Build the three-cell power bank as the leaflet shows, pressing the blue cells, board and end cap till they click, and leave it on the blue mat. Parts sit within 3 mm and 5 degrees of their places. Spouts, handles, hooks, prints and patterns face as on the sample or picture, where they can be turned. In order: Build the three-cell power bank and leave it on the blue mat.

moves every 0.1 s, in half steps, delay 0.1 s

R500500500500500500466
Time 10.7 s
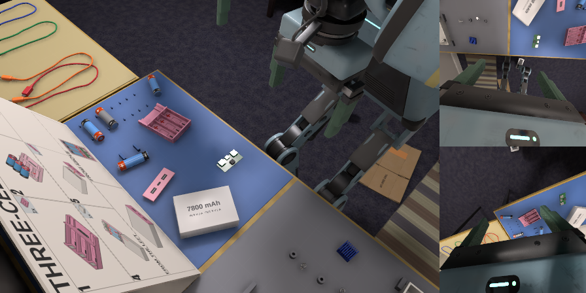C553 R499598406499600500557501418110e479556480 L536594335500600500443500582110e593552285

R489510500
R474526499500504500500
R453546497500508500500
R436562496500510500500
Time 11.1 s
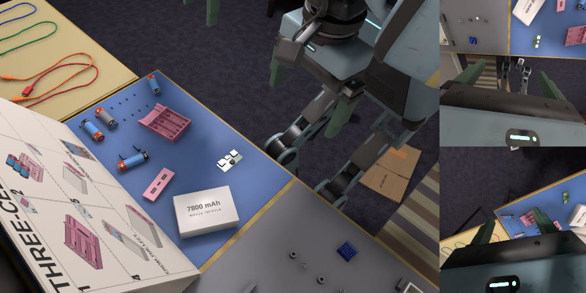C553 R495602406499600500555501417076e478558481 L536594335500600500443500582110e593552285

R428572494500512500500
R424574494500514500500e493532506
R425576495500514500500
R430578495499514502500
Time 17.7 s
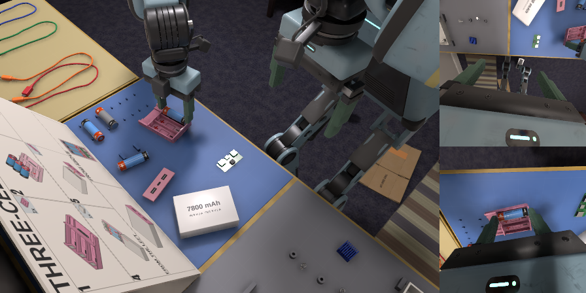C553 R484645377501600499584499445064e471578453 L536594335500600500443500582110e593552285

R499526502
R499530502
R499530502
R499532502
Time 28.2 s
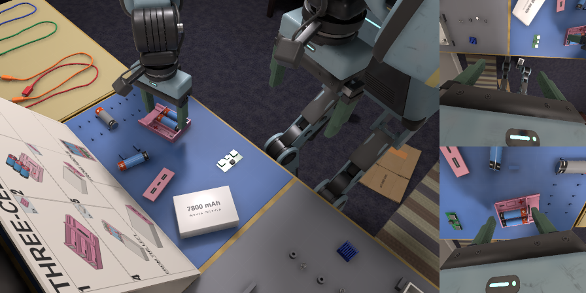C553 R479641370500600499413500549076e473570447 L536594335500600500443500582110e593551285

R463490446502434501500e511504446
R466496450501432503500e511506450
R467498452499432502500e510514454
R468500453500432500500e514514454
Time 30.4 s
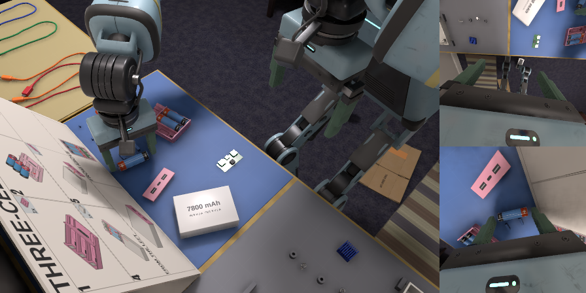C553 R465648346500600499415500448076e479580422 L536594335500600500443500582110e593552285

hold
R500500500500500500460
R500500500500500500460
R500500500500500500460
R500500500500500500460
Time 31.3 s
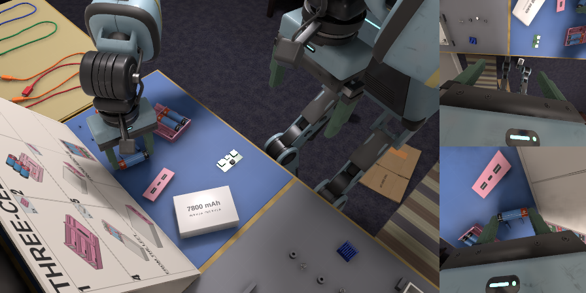C553 R465646346500600499414500448064e479579422 L535594335500600500443500582110e593552285

R527468538501554498500
R529482544501566498500
R527492543501568498500e487478544
R528498541500570500500e491478540
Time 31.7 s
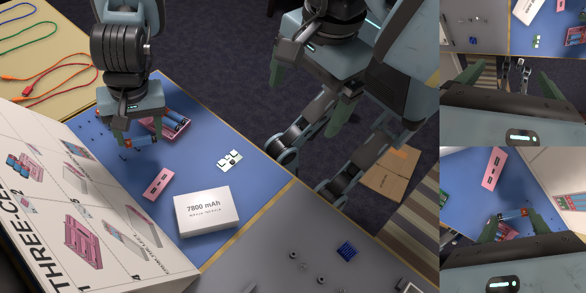C553 R470638355500600499401500487064e476572433 L536594335500600500443500582110e593551285

R528502541500570500500e492482538
R528506541501564498500
R525504537501558498500
R519508531501546498500
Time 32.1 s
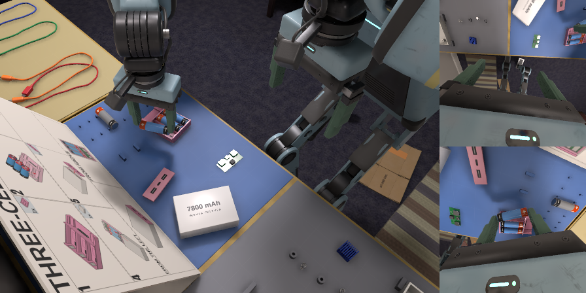C553 R475639363500600499405500531064e474570440 L536594335500600500443500582110e593552285

R513514521500532500500
R507512510500518500500
hold
R500502500
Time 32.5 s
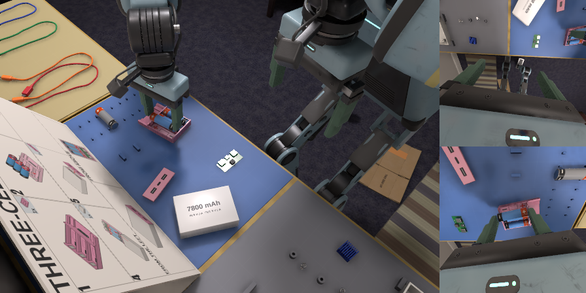C553 R478641368500600499416500554064e473570444 L536594335500600500443500582110e593552285

hold
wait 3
R498504499
R496510498502502501500
R496514500
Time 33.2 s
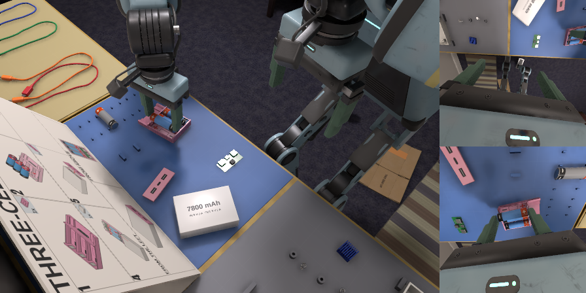C553 R478641368500600500416500554064e473570444 L536594335500600500443500582110e593552285

R498516499
R498516499
R500516500
R500516500
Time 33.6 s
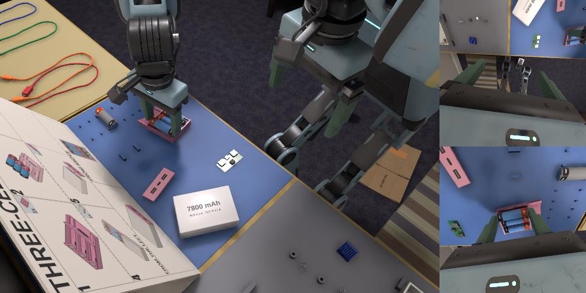C553 R478645367500600500417500555064e473572443 L536594335500600500443500582110e593552285

R500518500
R500524500
R499530502
R500530500
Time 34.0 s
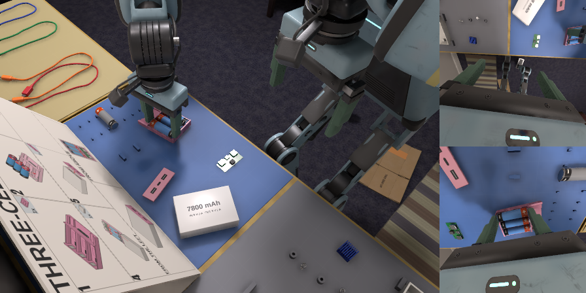C553 R478647367499600500417500555064e473573443 L536594335500600500443500582110e593552285

R499532502
R499518502
R499502502
R500498500
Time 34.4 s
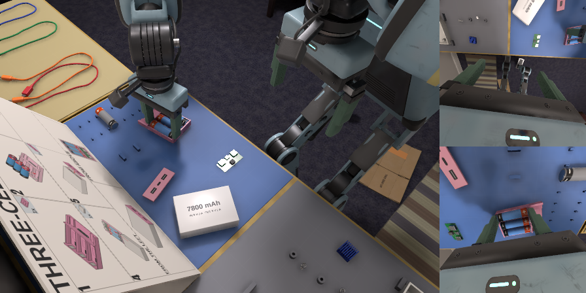C553 R478647367500600500417500555064e473573443 L536594336500600500443500582110e593552285

hold
hold
hold
R500498500500500500510
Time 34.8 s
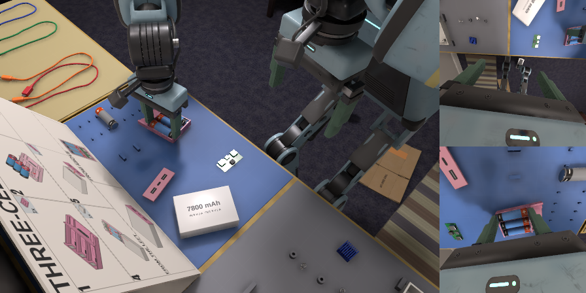C553 R478647367500600500417500555064e473573443 L536594335500600500443500582110e593552285

R500498500500500500508
hold
hold
R502498501 L503500497
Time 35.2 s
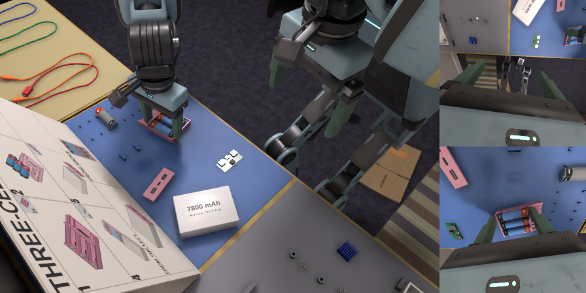C553 R478647367500600500417500555072e473573443 L536594335500600500443500582110e593552285

R507480499500498500500e503482497 L518500480
R517460492500492500500 L535500461
R540462479500470500500 L540500459
R560476470500446500500 L533502466
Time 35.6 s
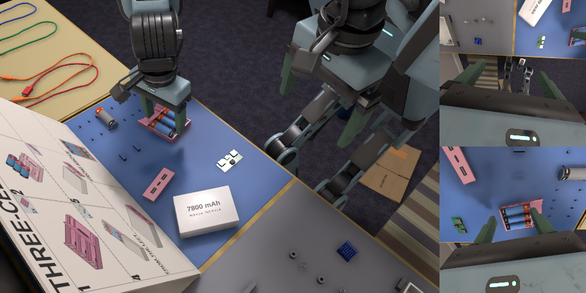C553 R480641366500600500414500550072e474570442 L540594330500600500443500582110e598553283

R562490469500434500500 L517502481
R559498472500432500500
R556502473500434500500
R554500472500434500500e513500462
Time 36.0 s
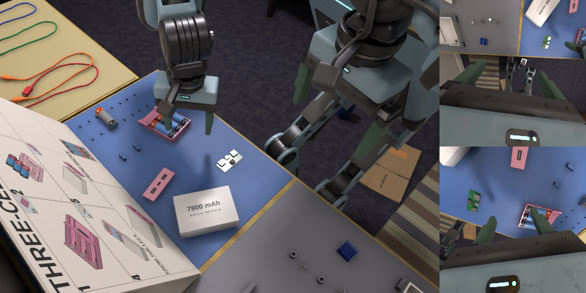C553 R494639360500600500400500504072e476569435 L544594326500600500443500582110e604555280

R553500474500432500500e515496463
R556500473500434500500 L500500500
R556504473501438498500
R551506475501444498500
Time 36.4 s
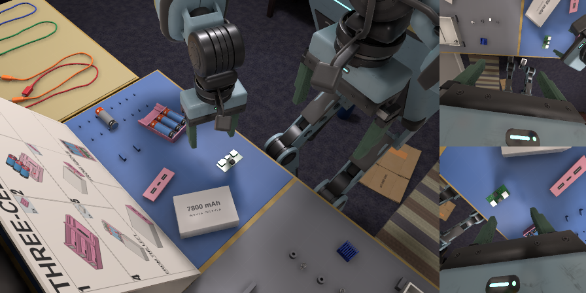C553 R506639354500600500411500455072e479569427 L544594327500600500443500582110e604555280

R539514480500456500500
R526518485498470499500
R514514493498484499500
hold
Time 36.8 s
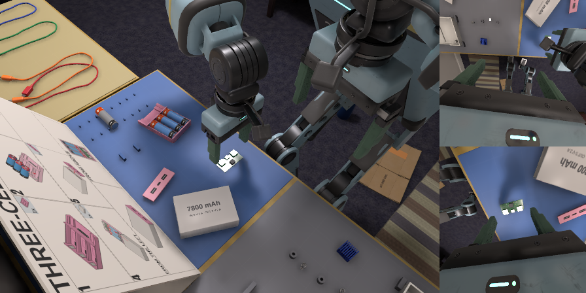C553 R514642350500600499428500430072e481572420 L544594326500600500443500582110e604555280

R500502500
R500502500500500500500
hold
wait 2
R499518502500500500491
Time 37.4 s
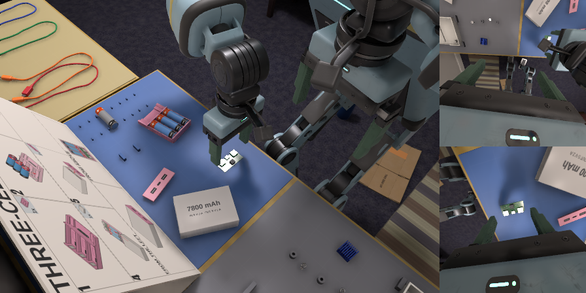C553 R514643350500600499429500430072e481573419 L544594327500600500443500582110e604555280

R499536502
R499538502501498498500
R498526499
R500512500500500500500
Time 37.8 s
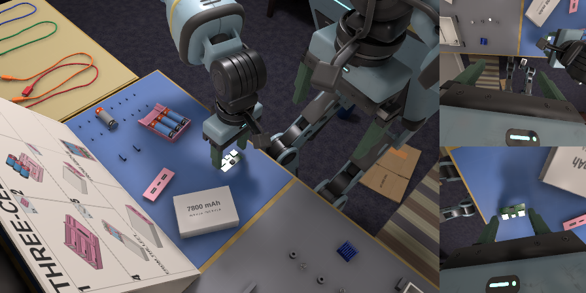C553 R514648350501600499429500429063e481576419 L544594327500600500443500582110e604555280

hold
R500500500
hold
R500500500500500500479
hold
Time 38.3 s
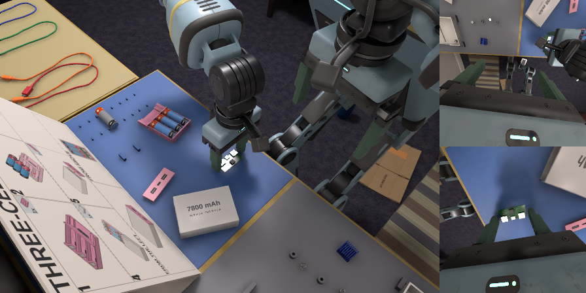C553 R514650350501600499429500429063e481577419 L544594327500600500443500582110e604555280

hold
hold
R498496499
R495476502
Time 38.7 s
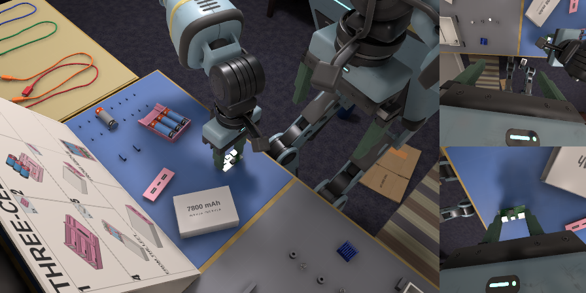C553 R514650350501600499429500429048e481577419 L544594327500600500443500582110e604555280

R484456511
R456456531500496500500e482470545
R424470552502490501500
R410486563501488498500
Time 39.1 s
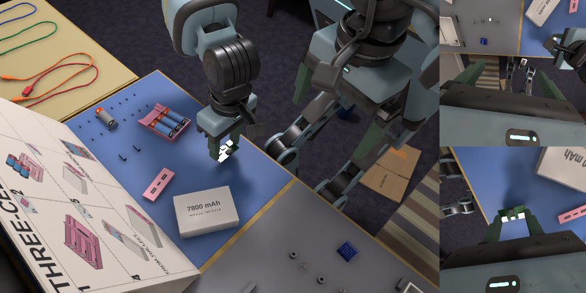C553 R509643353500600499430500428048e479573424 L544594326500600500443500582110e604554280

R407498566501486498500
R405500565502486501500
R406500563502486501500
R412502559500486500500e487502569
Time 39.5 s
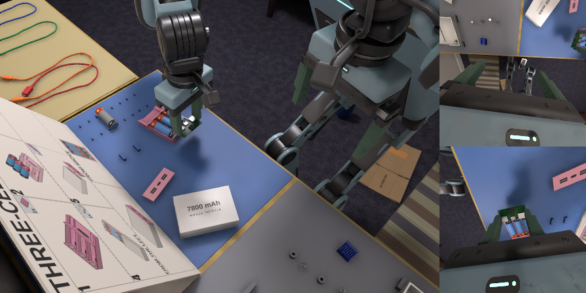C553 R489641367501600500438500422048e473573442 L544594327500600500443500582110e604554280

R421506554500490500500e493504560
R440510541502492501500e495506540
R460514526
R482510512
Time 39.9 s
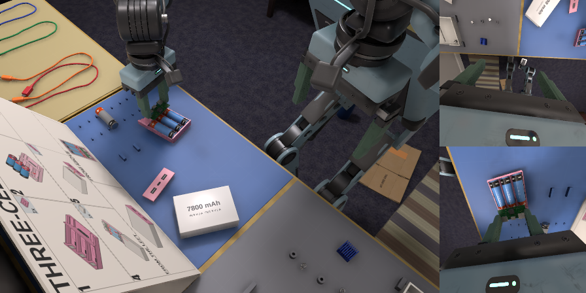C553 R472642378501600501445501417048e471574455 L544594327500600500443500582110e604555280

R495506502499500502500
L500500500
hold
hold
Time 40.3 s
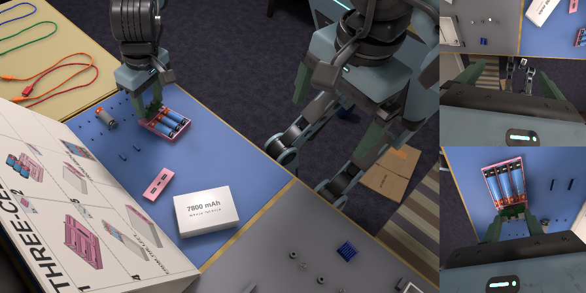C553 R469644380500600501445500416048e471575456 L544594327500600500443500582110e604555280

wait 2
R501504498500498500500
R501508498
R500512500
R500512500
R500512500
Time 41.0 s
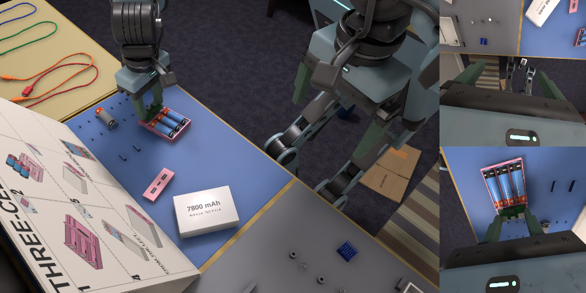C553 R469645379500600500446500416048e471576456 L544594327500600500443500582110e604555280

R500512500
R500510500
R500508500
hold
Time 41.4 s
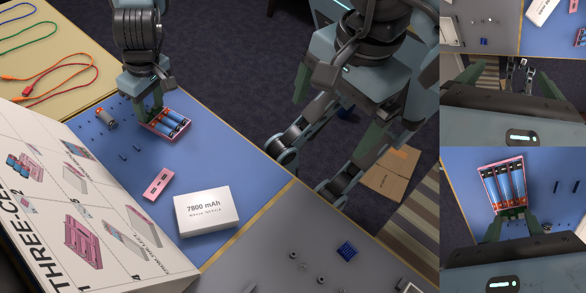C553 R470648379500600501446501416048e471577455 L544594327500600500443500582110e604555280

hold
R500502500500500500510
R500502500500500500506
hold
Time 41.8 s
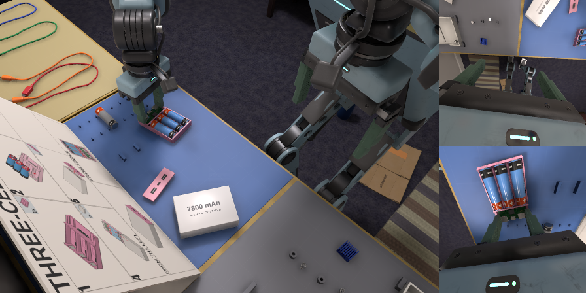C553 R470648379500600500446500416056e471577455 L544594327500600500443500582110e604555280

hold
hold
R500496500
R500490500
R501488498
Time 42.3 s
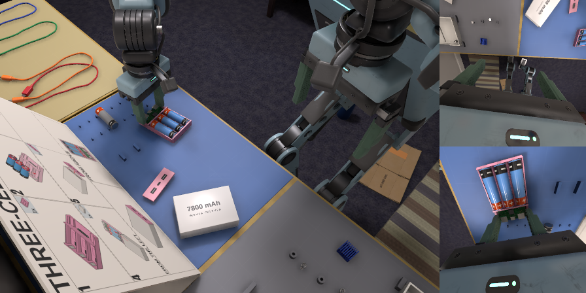C553 R470648379500600500446500416054e471577455 L544594327500600500443500582110e604555280

R503490499
R503494499501502498500
hold
R500500500500500500500
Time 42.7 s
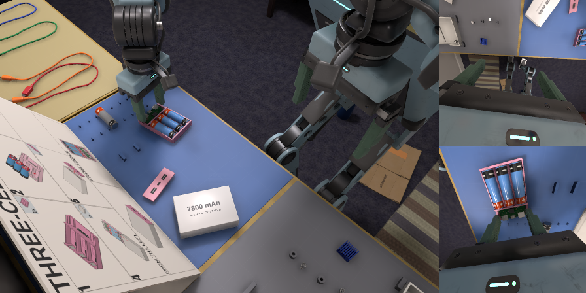C553 R470646379501600501446501416054e471576455 L544594327500600500443500582110e604555280

hold
R500500500500500500474
hold
hold
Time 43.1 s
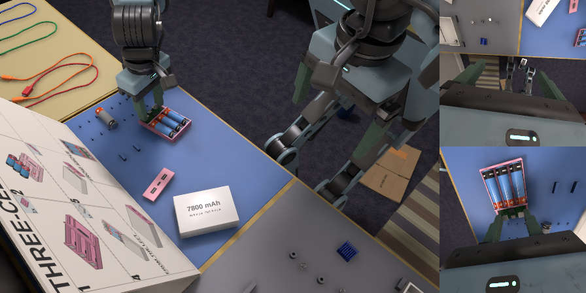C553 R470646379501600501445501416038e471576455 L544594327500600500443500582110e604555280

hold
hold
R500506500
R500510500
R500514500
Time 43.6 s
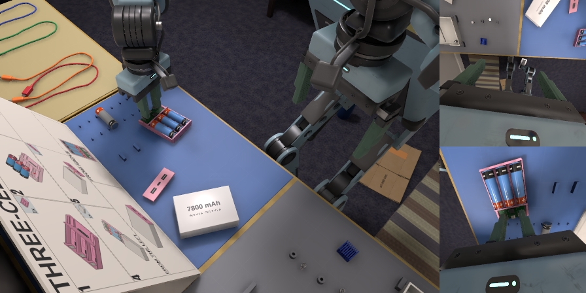C553 R470647379501600501445501416028e471577455 L544594327500600500443500582110e604555280

R500518500
R500526500
R500532500
R500540500
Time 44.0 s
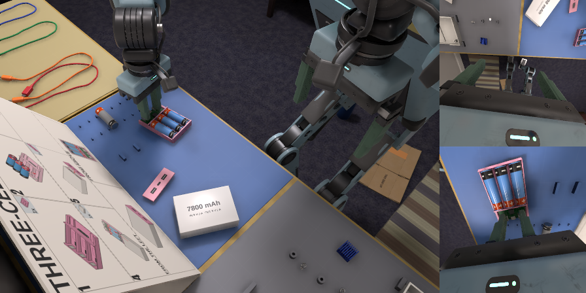C553 R470648379500600500445500416028e471578455 L544594327500600500443500582110e603555280

R500542500
R500532500
R500518500
R500504500
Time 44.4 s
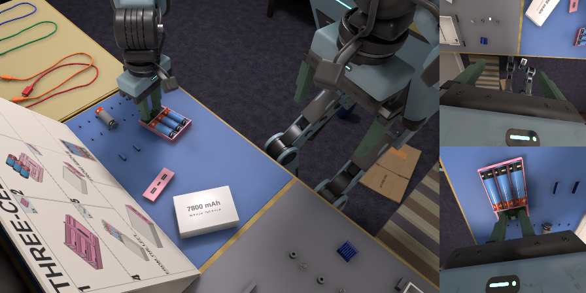C553 R470648379500600500445500416028e471578455 L544594327500600500443500582110e603555280

R500494500e501490503
R500492500
hold
hold
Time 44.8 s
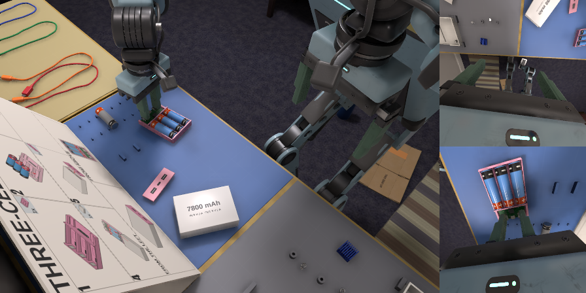C553 R470647379501600501445501416028e471576455 L544594326500600500443500582110e604554280

hold
R497484503495500496540 L488510497500516500479
R496472505491500490540 L476520496500534500500
R497478503480500471540 L465528495500552500500
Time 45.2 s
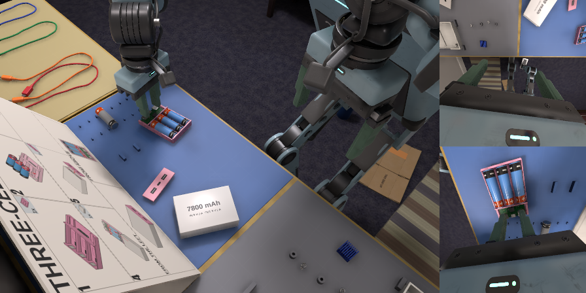C553 R469644379503600498445500416035e471576456 L542595326500600500450500587094e603555280

R501492498470500454540 L459532493500564500500e471522502
R501498498467500450500 L459532493500570500500e472522503
R501498498468500453500 L462530492499572502500e475524502
R503498497474500464500 L466528493499572502500
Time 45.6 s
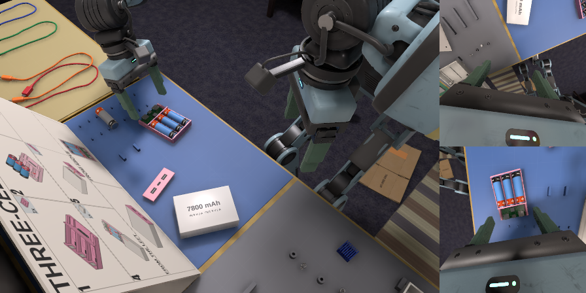C553 R470642379534592479446501416082e471582465 L534602325501600500497500600089e596560281

R503500499483500475500 L466526493500572500500
R503502499491500485500 L468526494500572500500
L468526494500572500500e480518504
L470524493500572500500
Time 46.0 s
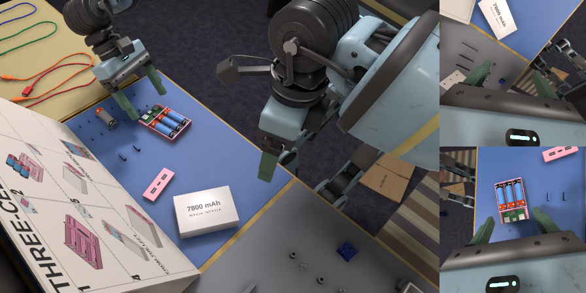C553 R470642379549582469446501416082e471589468 L525609323500600500555499584089e589567282

L472524494499572502500
L471524496499572502500
L469524495500572500500
L470524493500570500500e478514510
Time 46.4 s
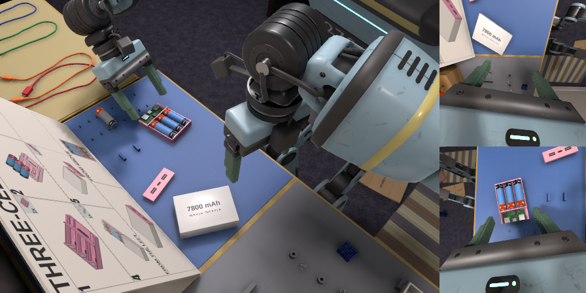C553 R470642379549582469446501416082e471589468 L520613322500600500587500549089e586571283

L470524493499570502500e482510507
L470524493499572502500e483514508
L471524496500572500500e480514511
L471526496500572500500
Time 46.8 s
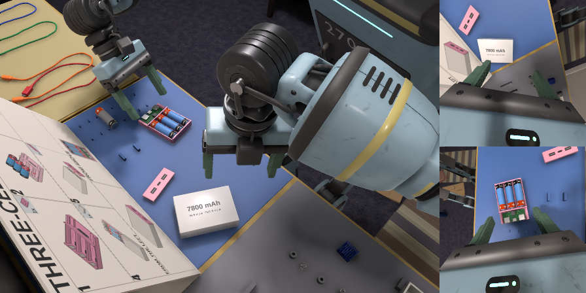C553 R470642379549582469446501416082e471589468 L513619321500600500600500497089e582574285

L469526495499572502500
L472532494500572500500
L474532495500572500500
L476538496499572502500e488516508
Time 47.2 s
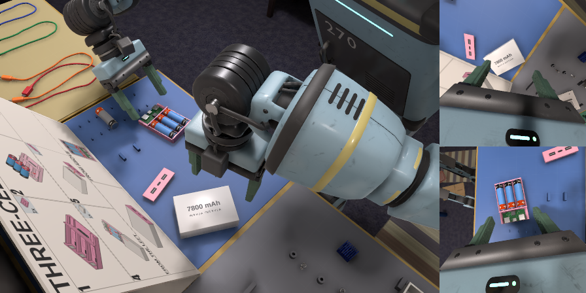C553 R470642379549582469446501416082e471589468 L506626320501600500580500440089e576579288

L478542495499572502500e488516508
R500500500 L484544497500568500500e490520507
L491546500500562500500
L496540498499548502500
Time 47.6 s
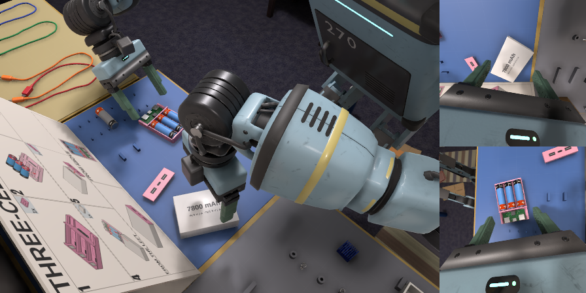C553 R470642379549582469446501416082e471589468 L503634319501600500545500411089e574582289

L498530499500532500500
L500516500500518500500
L500506500
hold
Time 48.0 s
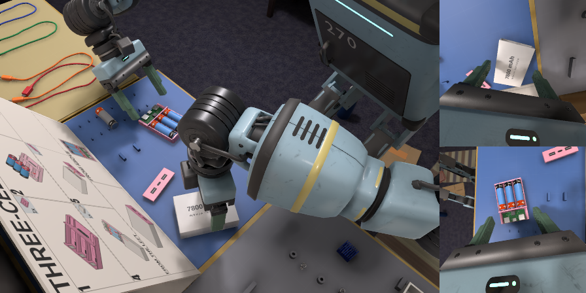C553 R470642379549582469446501416082e471589468 L502640319500600500525500403089e574586289

L500500500500500500500
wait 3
R500518500500502500500 L500516500
R502536501 L501532503
R502536501 L501540503
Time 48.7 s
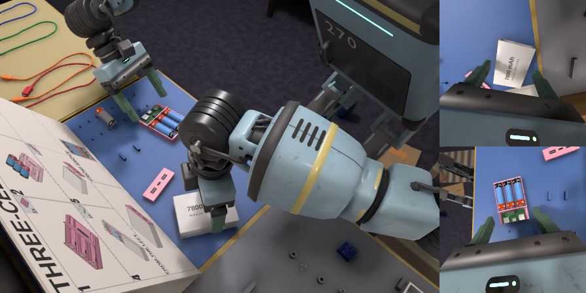C553 R470645379548582469445501416082e471589468 L503642319500600500525500403089e574587289

R500524500 L500538500
R500514500 L500530500
L500518500
L500510500
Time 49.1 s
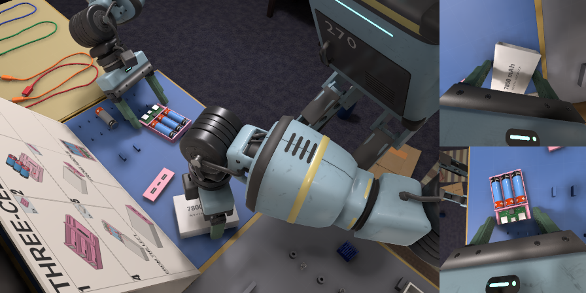C553 R470649379548582469445501417082e471592468 L503649319500600500525500403089e574591289

hold
hold
hold
R500500500499500502478 L500498500499500502478
hold
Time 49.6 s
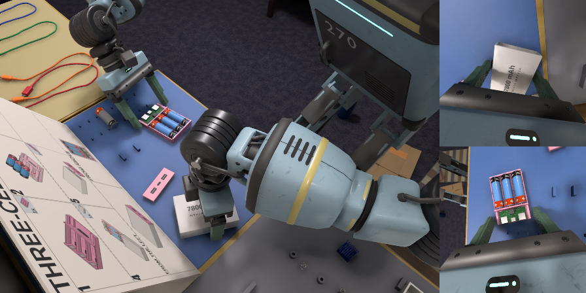C553 R470649379548582469445501417082e471592468 L503650319500600500525500403089e574592289

hold
hold
hold
L498500499500500500492
R500490500 L499490502500496500500
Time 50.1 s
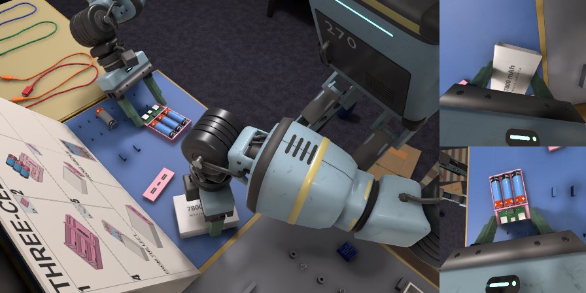C553 R470649379548582469445500416068e471592468 L503650319499600500525500403074e574592289

R499472497 L500472504500490500500e498480499
R492458488500494500500 L499460513500476500500
R483456475498484499500 L497464521500456500500
R478466466498480499500e497484439 L496476529501444498500
